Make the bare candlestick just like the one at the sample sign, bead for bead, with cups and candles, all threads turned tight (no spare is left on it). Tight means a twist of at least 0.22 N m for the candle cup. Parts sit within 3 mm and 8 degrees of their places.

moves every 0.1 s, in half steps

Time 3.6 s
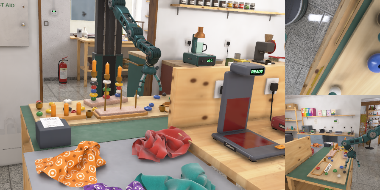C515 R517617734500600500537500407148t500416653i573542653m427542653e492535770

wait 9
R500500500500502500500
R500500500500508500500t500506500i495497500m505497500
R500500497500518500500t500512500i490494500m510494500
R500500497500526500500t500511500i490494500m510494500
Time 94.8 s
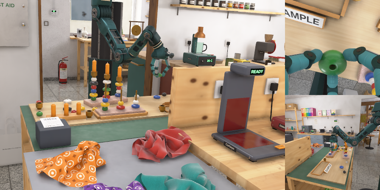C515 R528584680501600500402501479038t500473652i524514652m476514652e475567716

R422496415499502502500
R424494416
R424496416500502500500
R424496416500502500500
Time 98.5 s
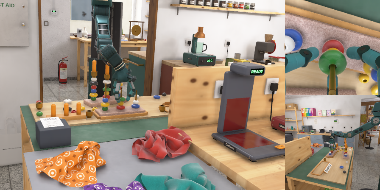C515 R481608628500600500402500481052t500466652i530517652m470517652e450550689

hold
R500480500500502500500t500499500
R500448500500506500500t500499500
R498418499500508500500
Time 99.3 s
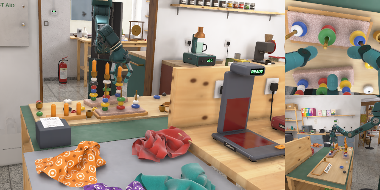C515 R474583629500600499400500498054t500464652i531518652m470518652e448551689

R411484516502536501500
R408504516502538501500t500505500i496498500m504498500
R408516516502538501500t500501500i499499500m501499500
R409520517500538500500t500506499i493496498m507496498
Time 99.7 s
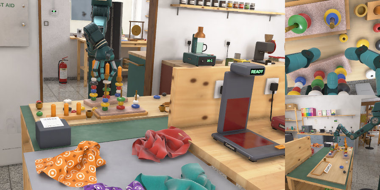C515 R455584633500600500403500525045t500470652i527515652m473515652e438559694

R409522517500538500500t500501500i498499500m502499500
R408522516502536501500t500504499i495497499m505497499
R408522516502536501500t500499501i502501501m498501501
R409522514500538500500
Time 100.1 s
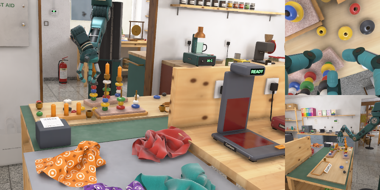C515 R435589636500600500413500550038t500472652i523513652m477513652e428565700

R411522516500538500500
R409522517502538501500t500499500
R409522517500538503500
R408522516499538502500
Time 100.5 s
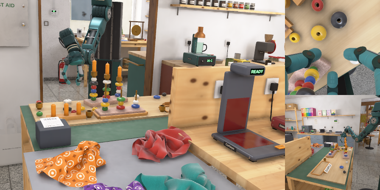C515 R416593640500600500431500572041t500471653i525514652m475514652e421569706

R409522514500536500500
R409522514500538500500
R409522517499538502500
R409524517500538503500
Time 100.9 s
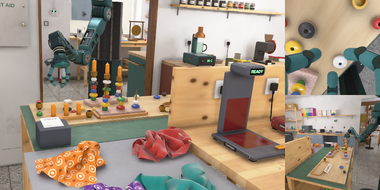C515 R397598643500600500453501588041t500471653i525514652m475514652e414572711

R411524516502536501500
R409528514500538500500
R408534516499538502500
R415548517499534502500
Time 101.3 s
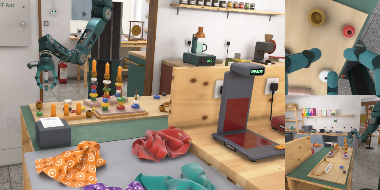C515 R378605646500600500478500598041t500471653i525514652m475514652e407572715

R425562514499532502500
R448568510499524502500
R473562504500514503500
R492542501
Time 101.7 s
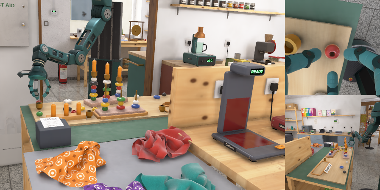C515 R368618648500600500493500600041t500471653i525514652m475514652e405573718

R500518500500502500500
hold
hold
hold
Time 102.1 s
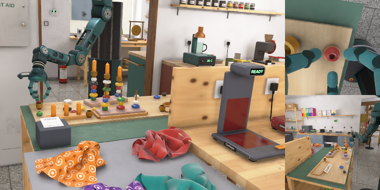C515 R368619648500600500494500600041t500471653i525514652m475514652e405573719

hold
R501500498
R502500497
hold
hold
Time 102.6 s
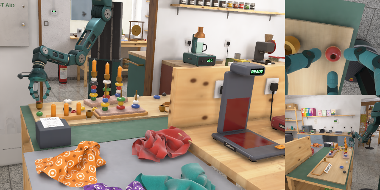C515 R369619648500600500494500600041t500471653i525514652m475514652e405573718

R500502500
R500514500
R500526500t500503500i498499500m502499500
R500530500t500505500i496498500m504498500
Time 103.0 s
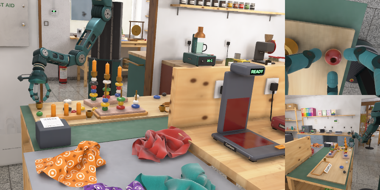C515 R369623648500600500494500600039t500473653i524514652m476514652e405573719

R500526500t500505500
R500518500t500505500i496498500m504498500
R500510500t500505500i496498500m504498500
Rt500505500i496498500m504498500
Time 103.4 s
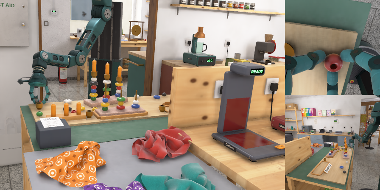C515 R369626648500600500494500600028t500479653i520512652m480511652e406574719

Rt500505500i496498500m504498500
Rt500504498i496498498m504498498
Rt500510495i488493494m512493494
Rt500516491i480489488m520489488
Rt500517492i479488488m521488488
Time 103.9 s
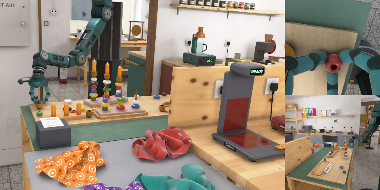C515 R369626648500600500494500600024t500481652i518510652m482511652e406574719

R500498500t500516492
R500494500
R501488498500498500500
R517470495500492500500
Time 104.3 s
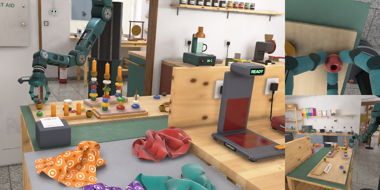C515 R369624648500600500493500600024t500481652i518510652m482511652e405574719

R539450490499484502500
R567446484500476500500
R589450479500468500500
R598456476500464500500
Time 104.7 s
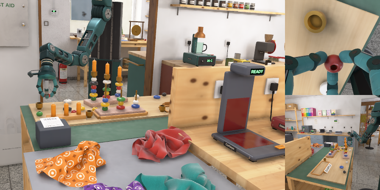C515 R384613644499600499474501596024t500481652i518510652m482511652e410574717

R600458475501462498500
R598458476501462498500
R598458476500464500500
R598458476500464500500
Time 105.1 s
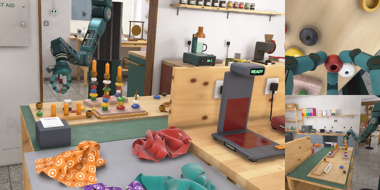C515 R405605639499600499449500586024t500481652i518510652m482511652e416573712

R600458475501464498500
R601458476501464498500
R600460477501462498500
R600460480501462498500
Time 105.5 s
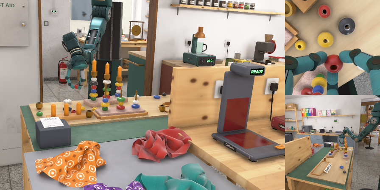C515 R426596634500600500428500569024t500481652i518510652m482511652e423569705

R600460480500464500500
R602462481500464500500
R604464486500462497500
R604468488500462497500
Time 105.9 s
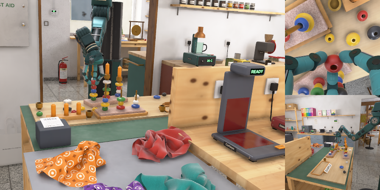C515 R444589631500600500413500550024t500481652i518510652m482511652e432563698

R604470491500462500500
R606474495500462500500
R607476501500462500500
R606484508501462498500
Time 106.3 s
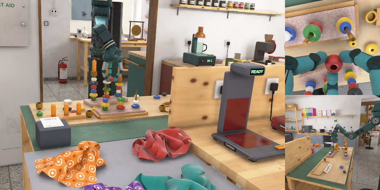C515 R470583630499600500402499521024t500481652i518510652m482511652e443556693

R604490517500462497500
R602500523498462499500
R600508529500464500500i479490489m521488488
R593524528500466500500i479490489
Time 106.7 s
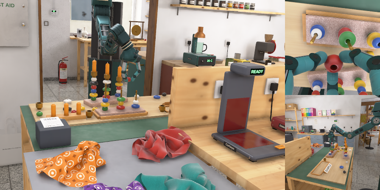C515 R488583634499600500400499497024t500481652i518510652m482511652e455552692

R579538522501470498500i479490489
R548544513500480497500i479490489
R519538505498490499500i479490489
R503524502i479490489
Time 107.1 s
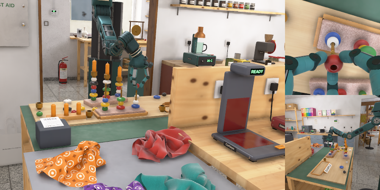C515 R500592638500600500402500481024t500481652i518510652m482511652e461552694

Ri479490489
Ri479490489
Ri479490489
Ri479490489
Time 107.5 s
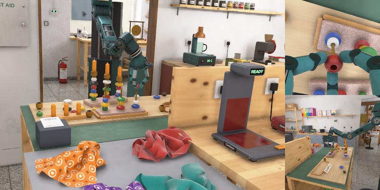C515 R500593638500600500402500481024t500481652i518510652m482511652e461553694

Rt500515493i479490489
R497500500i479490489
Ri479490489
Ri479490489
Ri479490489
Ri479490489
Ri479490489
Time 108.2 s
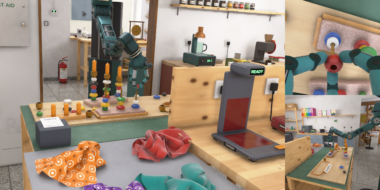C515 R500593638500600500402500481024t500481652i518510652m482511652e460553694

R500504500i479490489
R502508501i479490489
R502514501i479490489
R502520501i479491489
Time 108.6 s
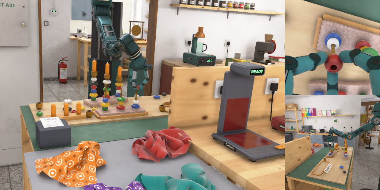C515 R500595638500600500402500481024t500481652i518510652m482511652e460553695

R500526500i479491489
R500528500i479491489
R500538500i479491489
R500552500i479491489
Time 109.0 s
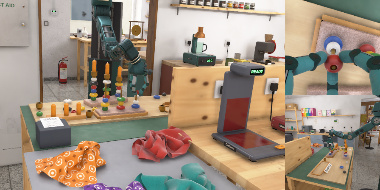C515 R500602638500600500402500481024t500481652i518510652m482511652e460555696

R500550500i479491489
R500532500i479491489
R500514500t500508496i489495495m512494494
R500506500t500499500i499500500m501500500
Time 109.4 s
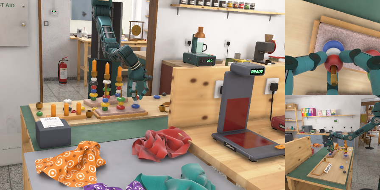C515 R500608638500600500402500481025t500481652i518511652m482511652e460556696

Ri501500500m499500500
R500500500t500499500i501501500m499501500
Rt500499500i501501500m499501500
Rt500498500i502501500m498501500
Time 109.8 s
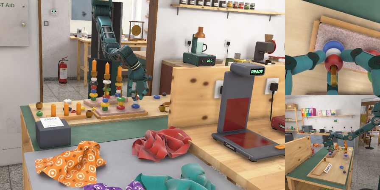C515 R500609638500600500402500481029t500479652i520512652m479512652e460556696

Rt500493500i505503500m495503500
Ri504502500m496502500
hold
R500492500t500497500i502501500m498501500
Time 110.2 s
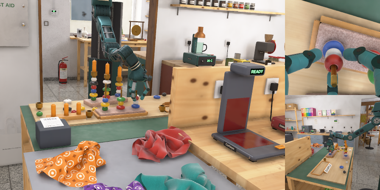C515 R500609638500600500402500481040t500472652i524514652m476514652e460556696

R500464500t500492500i507504500m494504500
R497434500500502500500t500492500m493504500
R488412498500504500500
R473408499502506501500
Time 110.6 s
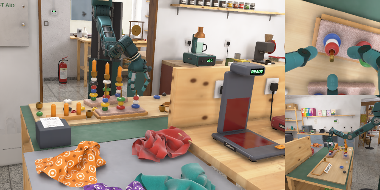C515 R499594638500600499401500483055t500464652i531518652m469518652e460555695

R444424496502508501500
R416448497500510500500
R398474496497512498500
R393488496491512495500
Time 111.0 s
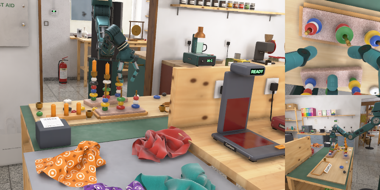C515 R484585637501600498401501489056t500464652i531518652m468518652e452556694

R393498496484512495500
R393500496478512495500
R393504496478514498500
R393508496483514499500
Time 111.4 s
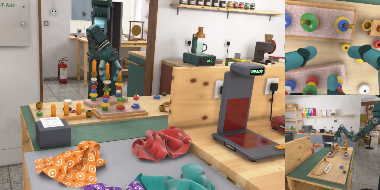C515 R459585636504598482400504500056t500464652i531518652m468518652e439565700

R396514496492514501500
R397524494499514502500
R403538494508514503500
R411552493517514504500
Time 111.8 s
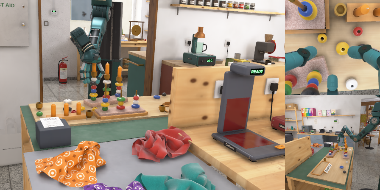C515 R440589635501598481400503508056t500464652i531518652m468518652e428568703

R429570492524512502500
R448586494524508502500
R471596498520502501500
R488594498512500502500
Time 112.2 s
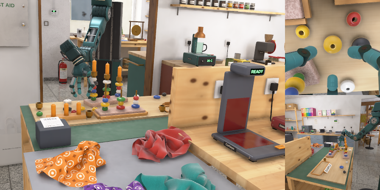C515 R428609634500600500401500514056t500464652i531518652m468518652e423565700

R498576499504500501500
R500554500
R500528500
hold
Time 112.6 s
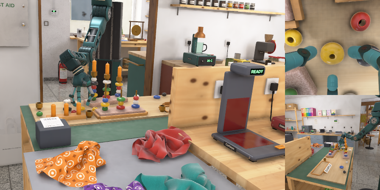C515 R428619634500600500401500514056t500464652i531518652m468518652e423565701

R500500500
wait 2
R500502500
R500514500
R500526500t500502500i498499500m502499500
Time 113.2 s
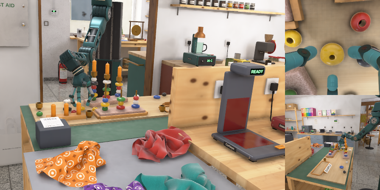C515 R428620634500600500401500514056t500464652i531518652m468518652e423565701

R500530503t500504500i496498500m504498500
R500526500t500504500m504498500
R500518500t500504500i496498500m504498500
R500508500t500504500i496498500m504498500
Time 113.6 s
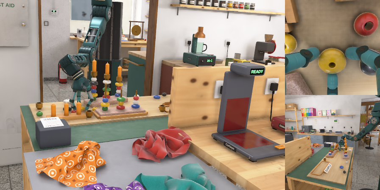C515 R428625634500600500401500514047t500468652i527516652m472516652e423565701

R500504500t500504500i496498500m504498500
Rt500504500i496498500m504498500
R500500500t500499500i499500500m501500500
Rt500506498i492495497m509495497
Rt500513495i484491492m517490492
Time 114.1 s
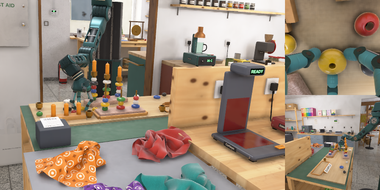C515 R428626634500600500401500514041t500471652i524514652m475515653e423566701

Rt500518493i478488489m522487489
R500498500
R500494500
R500486500
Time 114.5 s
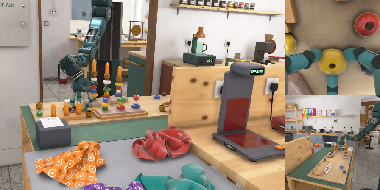C515 R428626634500600500401500514038t500472652i523514652m476514652e423565701

R500460500
R500430500500502500500
R502406501500506500500
R506394502500506500500
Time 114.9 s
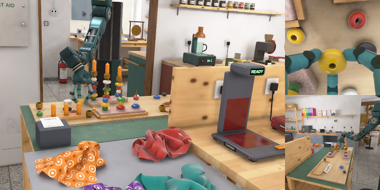C515 R428613634500600500401500516038t500472652i523514652m476514652e423565701

R522394502498504499500
R540400501497502500500
R566418504496500499500
R586436505494498501500
